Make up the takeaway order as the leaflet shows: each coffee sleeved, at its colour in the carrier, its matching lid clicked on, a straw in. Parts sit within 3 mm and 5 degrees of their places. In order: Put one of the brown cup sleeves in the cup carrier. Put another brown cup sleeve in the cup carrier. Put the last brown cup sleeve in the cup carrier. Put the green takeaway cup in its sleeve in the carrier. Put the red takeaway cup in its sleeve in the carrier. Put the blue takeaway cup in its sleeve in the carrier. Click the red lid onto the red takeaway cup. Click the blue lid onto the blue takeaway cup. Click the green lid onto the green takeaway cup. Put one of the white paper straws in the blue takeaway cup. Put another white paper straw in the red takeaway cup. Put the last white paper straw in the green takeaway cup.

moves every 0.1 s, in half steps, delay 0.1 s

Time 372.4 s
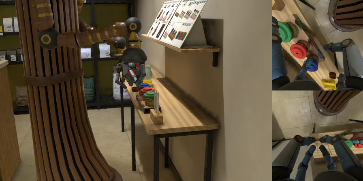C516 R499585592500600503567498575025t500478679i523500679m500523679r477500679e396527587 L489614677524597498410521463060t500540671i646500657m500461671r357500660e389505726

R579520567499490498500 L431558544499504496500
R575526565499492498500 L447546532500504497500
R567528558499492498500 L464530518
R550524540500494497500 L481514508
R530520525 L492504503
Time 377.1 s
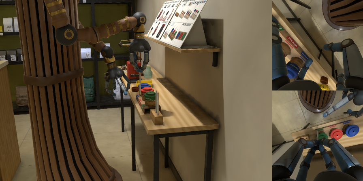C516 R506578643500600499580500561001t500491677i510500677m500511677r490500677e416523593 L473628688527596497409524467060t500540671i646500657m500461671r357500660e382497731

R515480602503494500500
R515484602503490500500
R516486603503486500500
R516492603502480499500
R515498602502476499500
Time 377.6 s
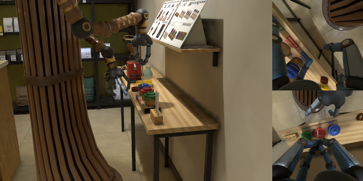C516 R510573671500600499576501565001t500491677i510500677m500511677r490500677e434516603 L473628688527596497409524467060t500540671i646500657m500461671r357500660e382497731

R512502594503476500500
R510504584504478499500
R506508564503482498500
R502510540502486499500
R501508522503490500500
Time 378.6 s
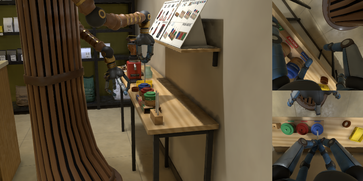C516 R514576698500600500558500581001t500491677i510500677m500511677r490500677e448503618 L473628688527596497409524467060t500540671i646500657m500461671r357500660e382497731

R494508495
R493514493
R494516495
R496514498
R497514500
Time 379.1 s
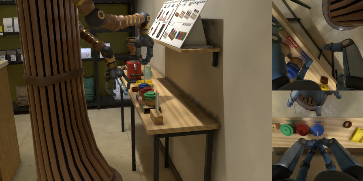C516 R513579698500600500558500581001t500491677i510500677m500511677r490500677e447505618 L473628688527596497409524467060t500540671i646500657m500461671r357500660e382497731

R499510498
hold
hold
Rt500515490r525499483
hold
R497508500
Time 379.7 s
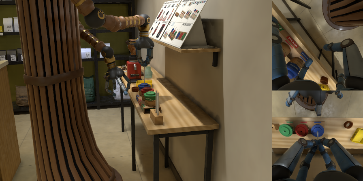C516 R514581698500600500558500581001t500491677i510500677m500511677r490500677e446505618 L473628688527596497409524467060t500540671i646500657m500461671r357500660e382497731

R497522500
R497540500
R497556500
R497564500
R497564500
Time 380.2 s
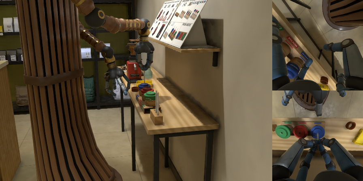C516 R514590698499600500558501581001t500490677i510500677m500511677r490500677e447504620 L473628688527596497409524467060t500540671i646500657m500461671r357500660e382497731

R497554500
R497540500
R499528498
R499520498
R497510500
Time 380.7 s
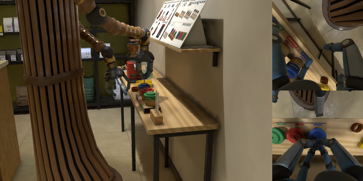C516 R514604698499600500558501581001t500490677i510500677m500511677r490500677e447502624 L473628688527596497409524467060t500540671i646500657m500461671r357500660e382497731

hold
R496502498
hold
hold
R499498498
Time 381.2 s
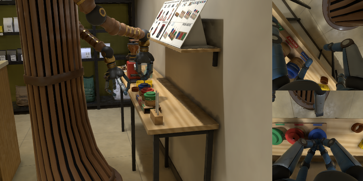C516 R514605698500600500558500581001t500490677i510500677m500511676r490500677e447501624 L473628688527596497409524467060t500540671i646500657m500461671r357500660e382497731

hold
hold
hold
R497500500t500510494i484500490m500485490r516499490
Rt500502499i497500499m500497499r503500499
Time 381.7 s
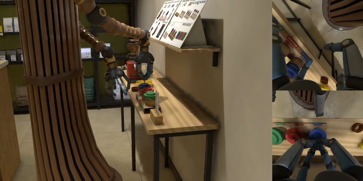C516 R514605698500600500558500581001t500490677i510500677m500511676r490500677e447501624 L473628688527596497409524467060t500540671i646500657m500461671r357500660e382497731

R496502498t500499500i501500500m500501500r499500500
Rt500499500i501500500m500501500r499500500
Rt500498499i502500499m500502499r498500499
Rt500498499i502500499m500502499r498500499
Rt500493500i507500500m500507500r493500500
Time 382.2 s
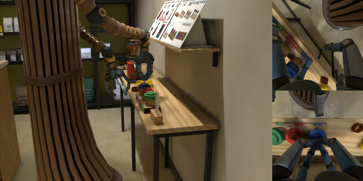C516 R513605698500600500558500581006t500488677i513500678m500513677r487500678e447501624 L473628688527596497409524467060t500540671i646500657m500461671r357500660e382497731

Rt500493501i507500501m500507501r493500501
Rt500494502m500505502
Ri503500501m500502502r497500501
Rr499500501
R497496500i501500501
R497488500
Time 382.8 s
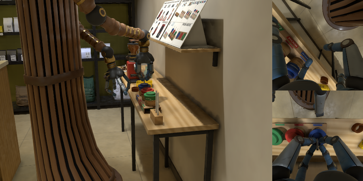C516 R513606698500600500558500581021t500480679i520500678m500521679r480500678e447502624 L473628688527596497409524467060t500540671i646500657m500461671r357500660e382497731

R499474498
R499460496
R499452491
R501452477t500498500i502500500m500502500r498500500
R505460452500500503500
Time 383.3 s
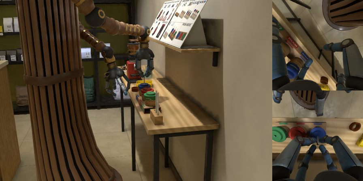C516 R514598697500600500558500581021t500479679i521500679m500520679r480500679e446504620 L473628688527596496409524467060t500540671i646500657m500461671r357500660e382497731

R512470423501500504500
R515474404501498504500
R517478395501498504500
R515484392499500506500
R513488390
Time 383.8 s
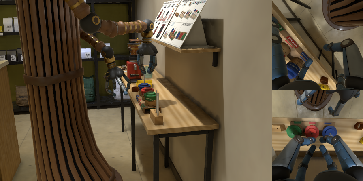C516 R517589677498600502557500582025t500477679i523500679m500522679r478500679e441511606 L473628688527596496409524467060t500540671i646500657m500461671r357500660e382497731

R512494392
R512498392
R512500392499500498500
R511502390
R509508391497500500500
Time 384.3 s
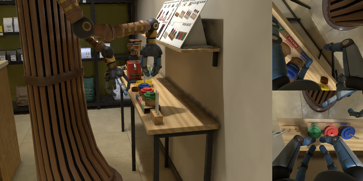C516 R521587647497600502558500582025t500477679i523500679m500522679r478500679e434517593 L473628688527596496409524466060t500540671i646500657m500461671r357500660e382497731

R511510390496502498500
R510512393498502497500
R510514395498500497500
R510516400498500497500
R508518414
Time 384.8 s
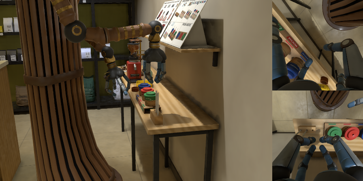C516 R525590618499600501558500581025t500477679i523500679m500522679r478500679e427520585 L473628688527596496409524467060t500540671i646500657m500461671r357500660e382497731

R503518439
R501514463
R498506484
R498500497499502498500
hold
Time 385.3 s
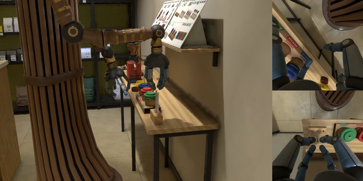C516 R527594603499600501558500581025t500477679i523500679m500522679r478500679e425520582 L473628688527596497409524467060t500540671i646500657m500461671r357500660e382497731

R497498500499500498500
hold
hold
R498514501
R498530501
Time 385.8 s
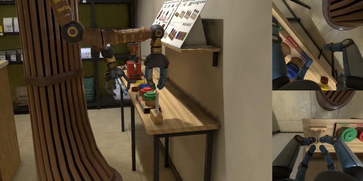C516 R527594603500600500558500581025t500477679i523500679m500522679r478500679e425520582 L473628688527596497409524467060t500540671i646500657m500461671r357500660e382497731

R496538501
R497538500t500503500i497500500m500498500r503500500
R497532500t500505500i495500500m500495500r505500500
R497522500t500505500i494500500r505500500
Rt500505500i494500500m500495500r506500500
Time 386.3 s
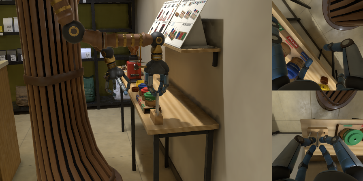C516 R527604603500600500558500581021t500480679i521500679m500521679r480500679e426520582 L473628688527596497409524467060t500540671i646500657m500461671r357500660e382497731

Rt500505500i494500500m500495500r506500500
R496498498t500505500i494500500m500495500r506500500
Rt500502499i496500498m500497498r504500498
Rt500508496i487500493m500488494r512500493
Rt500501500i499500499m500498500r501500499
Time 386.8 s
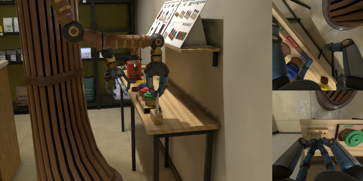C516 R527605603500600500558500581007t500487679i513500679m500514679r487500679e426520582 L473628688527596497409524467060t500540671i646500657m500461671r357500660e382497731

R497496500t500503498i494500497m500496498r506500497
R497486500t500509494i484500490m500486491r516500491
R497472500t500517489i474500482m500476483r526500483
R497454500t500518489i472500481m500475482r527500481
R496444501t500517489m500476483
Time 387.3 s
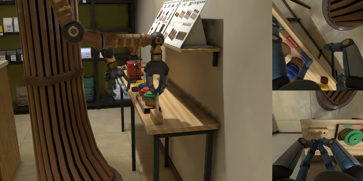C516 R527602603500600500558500581002t500489677i511500678m500511677r490500678e425520582 L473628688527596497409524467060t500540671i646500657m500461671r357500660e382497731

R496444505
R498452514
R497456531
R493458549
R491454567
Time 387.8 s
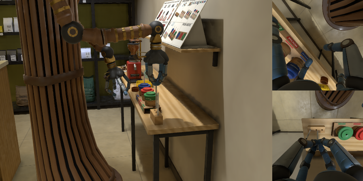C516 R526589607501600500558500581001t500490677i510500678m500511677r490500677e425520583 L473628688527596497409524467060t500540671i646500657m500461671r357500660e382497731

R489452581
R489454588
R486458591
R487462592
R486470595
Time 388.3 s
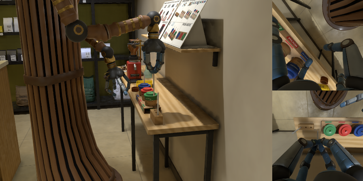C516 R524577629501600499559500581001t500490677i510500678m500511677r490500677e429519588 L473628688527596497409524467060t500540671i646500657m500461671r357500660e382497731

R483480598
R481488599
R483496598
R485504594
R487508582
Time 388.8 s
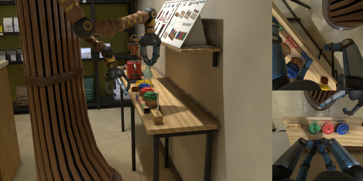C516 R520572656500600499559501581001t500490677i510500678m500511677r490500677e436515596 L473628688527596497409524467060t500540671i646500657m500461671r357500660e382497731

R489510569
R492512547
R492514527
R495508511
hold
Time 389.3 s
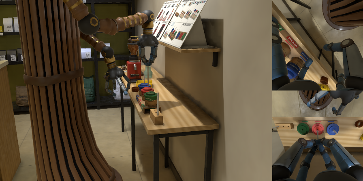C516 R518576672500600499559501581001t500490677i510500678m500511677r490500677e441512603 L473628688527596496409524467060t500540671i646500657m500461671r357500660e382497731

hold
hold
hold
R492504496
R487510492
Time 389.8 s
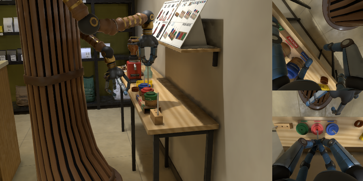C516 R518576673500600500558500581001t500490677i510500678m500511677r490500677e441512604 L473628688527596497409524467060t500540671i646500657m500461671r357500660e382497731

R488514494
R493514497
R496514498
R497514500
hold
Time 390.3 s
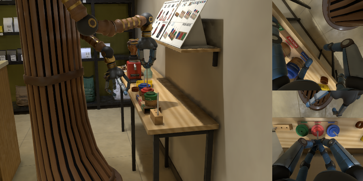C516 R517580672500600500558500581001t500490677i510500678m500511677r490500677e439513603 L473628688527596497409524467060t500540671i646500657m500461671r357500660e382497731

hold
hold
hold
R499516498
R499534498
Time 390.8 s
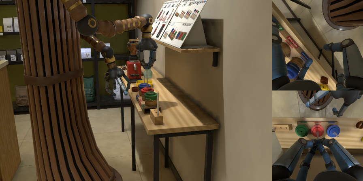C516 R517581672500600500558500581001t500490677i510500678m500511677r490500677e439513603 L473628688527596497409524467060t500540671i646500657m500461671r357500660e382497731

R499550498
R500562500
R500566500
R497560500
R496546498
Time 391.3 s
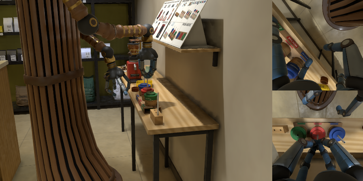C516 R517597672500600499559501581001t500490677i510500678m500511677r490500677e439512605 L473628688527596497409524467060t500540671i646500657m500461671r357500660e382497731

R497534500
R499522498
R499516498
hold
hold
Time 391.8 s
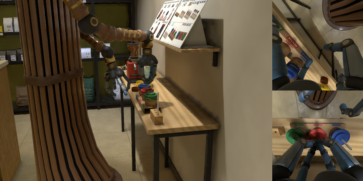C516 R517605672500600500558500581001t500490677i510500678m500511677r490500677e440512606 L473628688527596497409524467060t500540671i646500657m500461671r357500660e382497731

R497498500
hold
Rt500512492i479501486m500482488r521499486
Rt500504498i492500496m500493497r507500496
Rt500499500i501500500m500501500r499500500
Rt500499500i501500500m500501500r499500500
Rt500499499i502500499m500502499r499500499
Rt500498499i502500499m500502499r498500499
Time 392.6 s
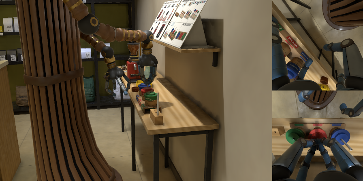C516 R517605672500600500558500581005t500488678i513500678m500513678r488500678e440512606 L473628688527596497409524467060t500540671i646500657m500461671r357500660e382497731

Rt500494500i507500500m500506500r494500500
Rt500492501i508500501m500507501r492500501
Rt500494501i506500501m500505502
Rt500497501
Rm500501501
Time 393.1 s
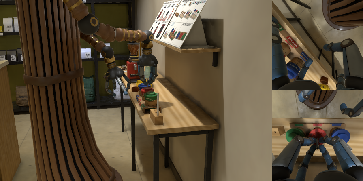C516 R517605672500600500558500581021t500480678i520500679m500520678r480500678e440512606 L473628688527596497409524467060t500540671i646500657m500461671r357500660e382497731

hold
R497494500m500501500
R497478500
R498464497
R498454494
R498452487t500498500i502500500m500502500r498500500
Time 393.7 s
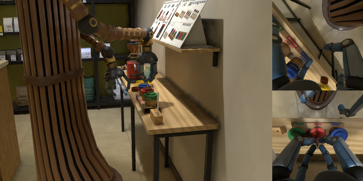C516 R518600672500600500558500581022t500479679i521500679m500521679r479500679e439512605 L473628688527596496409524467060t500540671i646500657m500461671r357500660e382497731

R502458464500504500500
R505470438501506502500
R509476415501508502500
R510480403498510501500
R512482396498510501500
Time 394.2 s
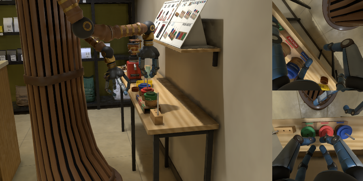C516 R519590657500600501562499578026t500477679i522500679m500523679r477500679e434516598 L473628688527596496409524467060t500540671i646500657m500461671r357500660e382497731

R511488394498510501500
R511492394498510501500
R514496395497510500500
R512500396497510500500
R510502395498510501500
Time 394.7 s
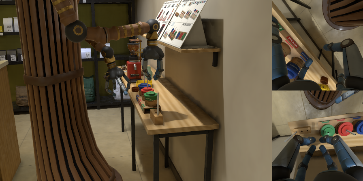C516 R523588628500600501569499572026t500477679i522500679m500523679r477500679e427520589 L473628688527596497409524467060t500540671i646500657m500461671r357500660e382497731

R510506395498510501500
R509512398499510498500
R509516401499510498500
R506518411498508501500
R503518434497506500500
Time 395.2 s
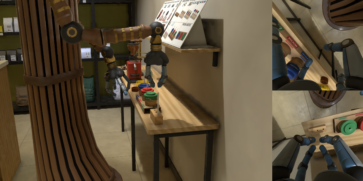C516 R526591600500600501576500565026t500477679i522500679m500523679r477500679e424521583 L473628688527596497409524467060t500540671i646500657m500461671r357500660e382497731

R502516457499504498500
R499510481
hold
hold
hold
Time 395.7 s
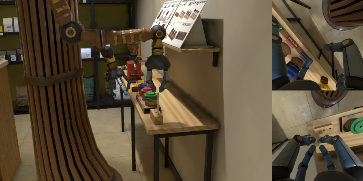C516 R527595592500600501577500564026t500477679i522500679m500523679r477500679e424521581 L473628688527596497409524467060t500540671i646500657m500461671r357500660e382497731

R501512502
R503528505
R503536505
R501538502t500502500i498500500m500498500r502500500
R497532502t500505500i496500500m500495500r504500500
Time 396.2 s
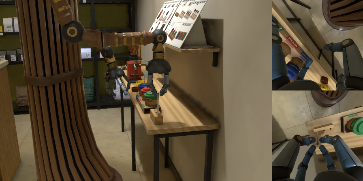C516 R528601593500600500577500564026t500477679i522500679m500523679r477500679e425520581 L473628688527596497409524467060t500540671i646500657m500461671r357500660e382497731

R496522501i495500500r504500500
R496510501t500505500i495500500m500495500r505500500
Rt500505500i495500500m500495500r505500500
R497498500t500505500i495500500m500495500r505500500
Rt500504500i495500500m500495500r505500500
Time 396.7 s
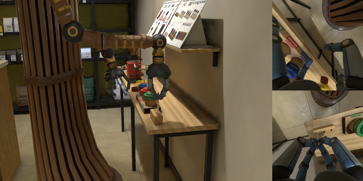C516 R528605593500600500577500564011t500485679i516500679m500516679r484500679e426520581 L473628688527596497409524467060t500540671i646500657m500461671r357500660e382497731

Rt500502499i496500498m500495498r504500498
Rt500509496i487500493m500487493r513500493
R497496500t500501500i496500500m500499500r505500500
R497484500t500501499i498500499m500497498r502500499
R497470500t500508495i488500492m500486492r512500492
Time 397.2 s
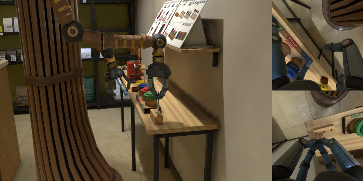C516 R528605593500600500577500564005t500488679i512500679m500512679r488500679e426520581 L473628688527596497409524467060t500540671i646500657m500461671r357500660e382497731

R497452500t500516490i477500484m500476484r522500484
R497440500t500518488i474500481m500473481r526500481
R497444507
R494456516
R492462537i475501483
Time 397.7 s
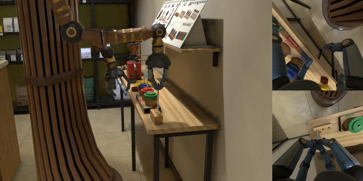C516 R528592594501600500577499564001t500489677i510500677m500510677r489500677e424520581 L473628688527596497409524467060t500540671i646500657m500461671r357500660e382497731

R490464559
R485462579
R483460590
R482460596
R484464599
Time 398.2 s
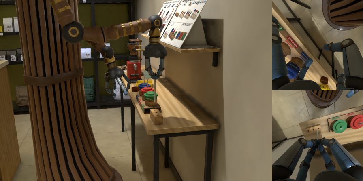C516 R525581614501600500577500563001t500490677i510500677m500510677r489500677e425521585 L473628688527596497409524467060t500540671i646500657m500461671r357500660e382497731

R487470600
R489474598
R493482591
R495492577
R496500554
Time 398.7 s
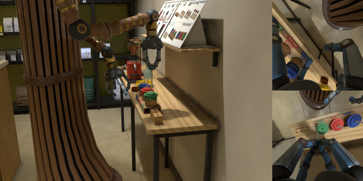C516 R523575640500600499577500563001t500490677i510500677m500510677r489500677e431518591 L473628688527596497409524467060t500540671i646500657m500461671r357500660e382497731

R496506532
R496504512
R497500502
hold
hold
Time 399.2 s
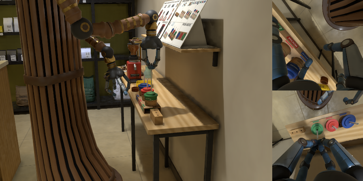C516 R523576647500600500577500564001t500490677i510500677m500510677r489500677e433517594 L473628688527596497409524467060t500540671i646500657m500461671r357500660e382497731

R493506497
R490514497
R490516497
R495514496
R496512498
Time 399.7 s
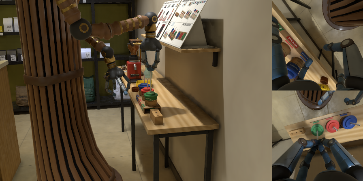C516 R522579646500600500577500564001t500490677i510500677m500510677r489500677e432517594 L473628688527596497409524467060t500540671i646500657m500461671r357500660e382497731

R497512500
hold
hold
hold
hold
R497516500
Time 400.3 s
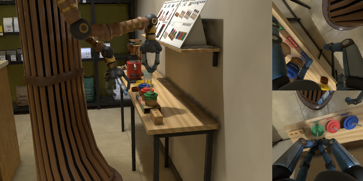C516 R522581646500600500577500564001t500490677i510500677m500510677r489500677e432518594 L473628688527596497409524467060t500540671i646500657m500461671r357500660e382497731

R497534500
R494550499
R496562501
R496566501
R497560500
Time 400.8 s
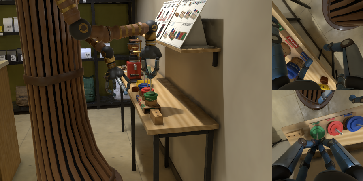C516 R521592646500600500577500564001t500490677i510500677m500510677r489500677e431518594 L473628688527596497409524467060t500540671i646500657m500461671r357500660e382497731

R497548500
R497534500
R497522500
R496516498
hold
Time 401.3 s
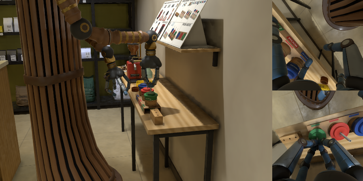C516 R521604647500600500577500564001t500490677i510500677m500510677r489500677e432517595 L473628688527596497409524467060t500540671i646500657m500461671r357500660e382497731

R497500500
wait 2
Rt500513492i481500487m499480487r519500487
Rt500504497i493500496m500493496r507500496
Rt500499500i501500500m500501500r499500500
Rt500499500i501500500m500501500r499500500
Rt500499500i502500500m500502500r499500500
Rt500498499i502500499m500502499r498500499
Rt500494500i506500500m500506500r494500500
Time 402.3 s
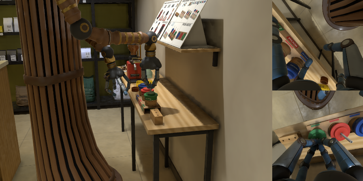C516 R521605647500600500577500564006t500487678i513500678m500513678r487500678e432517595 L473628688527596497409524467060t500540671i646500657m500461671r357500660e382497731

Rt500493500i507500500m500508500r492500500
Rt500495501i506500501m500506501r494500501
Ri504500501r497500501
Rt500499501m500501501
Rr500500501
R497494500i501500501
